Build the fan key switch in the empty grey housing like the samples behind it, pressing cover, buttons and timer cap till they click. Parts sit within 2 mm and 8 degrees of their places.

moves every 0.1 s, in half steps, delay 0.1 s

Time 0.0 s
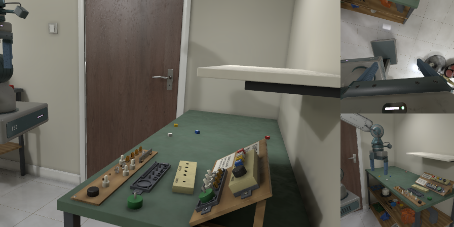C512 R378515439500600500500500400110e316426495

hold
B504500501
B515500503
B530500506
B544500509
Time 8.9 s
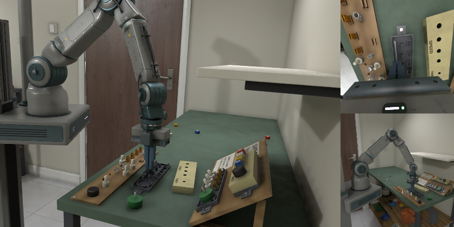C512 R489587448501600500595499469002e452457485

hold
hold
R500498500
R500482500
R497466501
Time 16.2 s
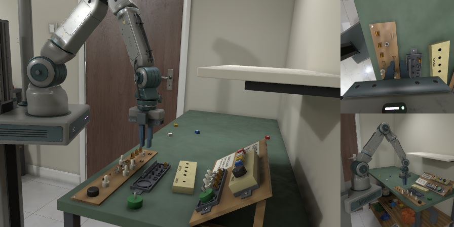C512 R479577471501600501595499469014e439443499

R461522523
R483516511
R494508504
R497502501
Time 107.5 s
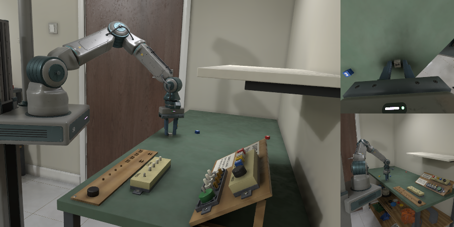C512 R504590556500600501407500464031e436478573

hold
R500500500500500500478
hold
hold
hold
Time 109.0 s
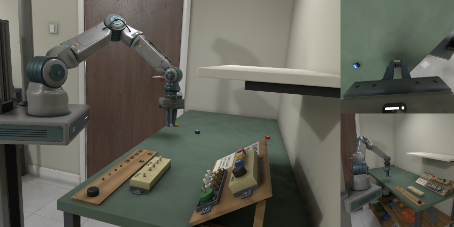C512 R503578552500600501410501456018e432471570

R489482393500436500500e527454435
R487488385499428502500e531456426
R487492385499422502500e532460420
R489492386500416500500e529462416
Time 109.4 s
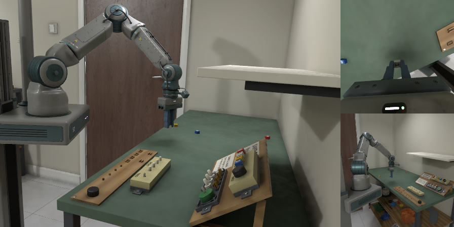C512 R502575530500600501437501422018e437462558

R489494386500412500500e527466413
R488496388500410500500e526470410
R488496388498410499500e524474409
R487498390498410499500e521478407
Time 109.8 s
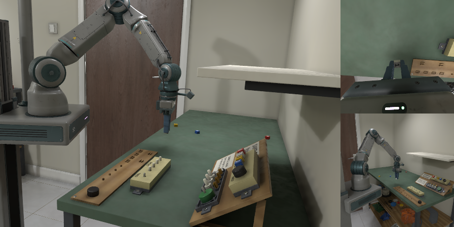C512 R500574508501600501493501400018e443455541

R487500390500410500500e517482405
R488500388500410500500e516488403
R489502386500414500500e513492404
R487504385498416499500e511496404
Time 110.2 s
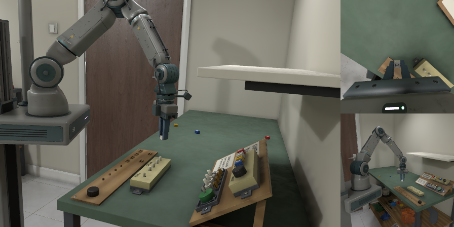C512 R497574482501600501559501419018e448451516

R487506385498422499500e509502408
R488508388500428500500
R488510400500442500500
R490514419500456500500
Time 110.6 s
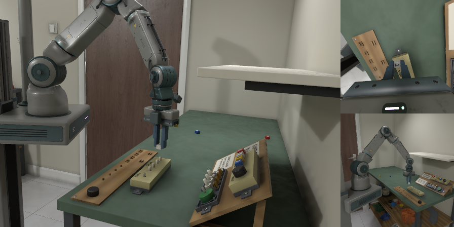C512 R495575462501600501588500453018e449451502

R494516445498472499500
R498520472498484499500
R500516491
R498510499
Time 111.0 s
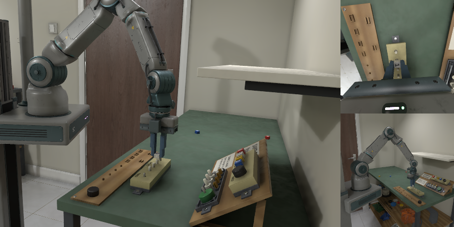C512 R495579452501600501595499470018e451454491

hold
R499500502
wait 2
R500502500
R502504501
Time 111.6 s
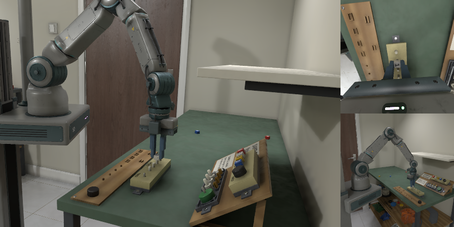C512 R494579452501600501595499469018e451454491

R502508501
R500508500
R500510500
R500510500
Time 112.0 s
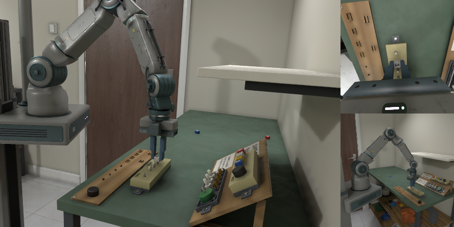C512 R495581452501600501595499469018e452455491

hold
hold
R500508500
R500512500
R500518500
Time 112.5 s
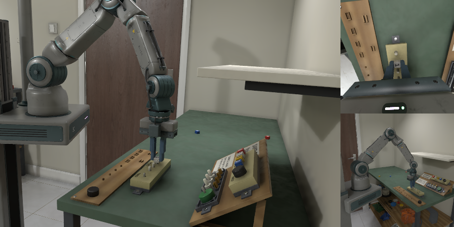C512 R494581452501600501595499469018e452455491

R500522500502500501500
hold
hold
R502512501
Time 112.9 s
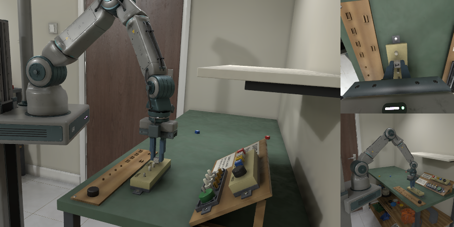C512 R494582452501600501595499469018e452456490

R500504500
R500500500
R500496500
hold
